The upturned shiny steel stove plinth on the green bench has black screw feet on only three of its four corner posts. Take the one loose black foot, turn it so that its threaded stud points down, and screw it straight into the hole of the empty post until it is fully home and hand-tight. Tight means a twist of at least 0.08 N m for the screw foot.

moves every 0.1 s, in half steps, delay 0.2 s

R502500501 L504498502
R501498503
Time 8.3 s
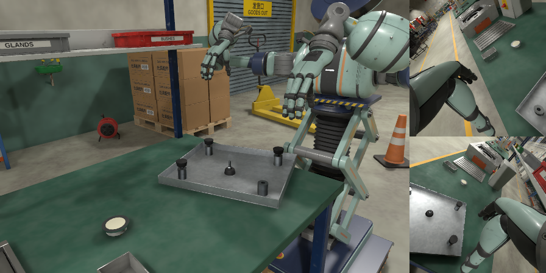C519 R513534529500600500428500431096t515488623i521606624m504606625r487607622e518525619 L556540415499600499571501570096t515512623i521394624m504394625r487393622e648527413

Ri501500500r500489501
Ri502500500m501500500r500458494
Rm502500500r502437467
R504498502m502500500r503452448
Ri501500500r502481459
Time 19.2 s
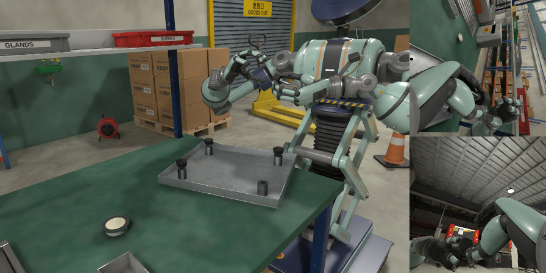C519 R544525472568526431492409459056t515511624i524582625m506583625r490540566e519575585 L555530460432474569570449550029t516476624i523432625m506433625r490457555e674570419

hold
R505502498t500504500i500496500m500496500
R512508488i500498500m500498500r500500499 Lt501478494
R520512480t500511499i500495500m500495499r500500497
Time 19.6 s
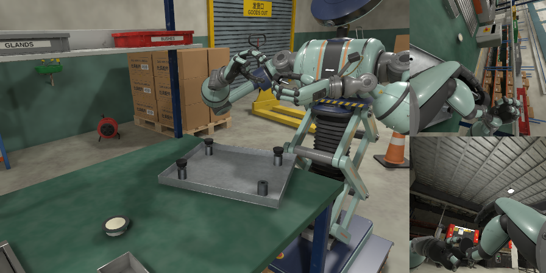C519 R544525472567526431492409459055t515512624i524582625m506582625r490540566e520575585 L555530460432474569570449550029t516476624i523432625m506433625r490457555e674570419

R524514476t500501500i500499500m500499500r500500499
R525516474r500500501
R525514474
R523510478
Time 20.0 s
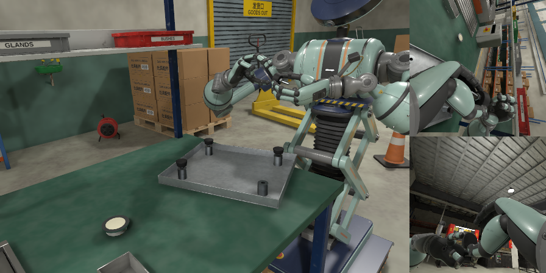C519 R548529467568526431492409459047t515516624i524579625m506579625r490540565e521577581 L555530460432474569570449550029t515476624i523432625m506433625r490457555e674570419

R520504485
R512502492
R507498499
R504498502
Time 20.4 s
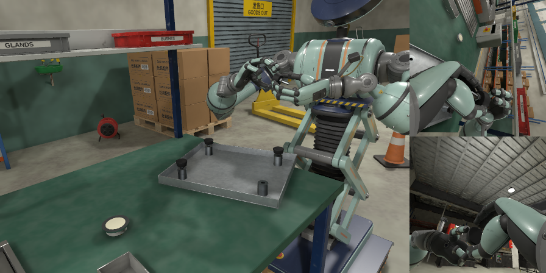C519 R552530463568526431492409459049t515515624i524579625m506579625r490540566e521578578 L555530460432474569570449550029t515476624i523432625m506433625r490457555e674570419

hold
hold
R503500499t500503500i500497500m500496500
R505500498t500505500i500495500m500495500
Ri500495500m500495500
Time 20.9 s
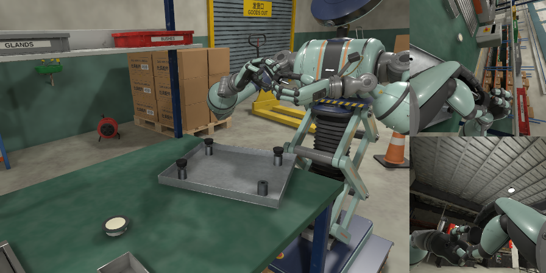C519 R552530463567526431492409459048t515515624i524578625m506578625r490540566e521578577 L555530460432474569570449550029t515476624i523432625m506433625r490457555e674570419

Rt500504500i500495500m500495500
Rt500504500i500495500m500495500 Lt500478494i499512497
Rt500504500i500495500m500495500
Rt500504500i500495500m501500500
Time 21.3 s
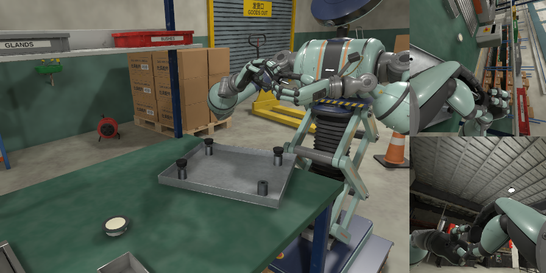C519 R552531462568526431492409459035t515521624i524571625m506572626r490540566e521579577 L555530460432474569570449550029t515476624i523432626m506433625r490457555e674570419

Rt500501500i500499500m500499500
Rt501508498i499497499m500495498r500500499
Rt501515496i499493498m500491497r500500497
hold
Rt501514497i499492498m500491497r500500497
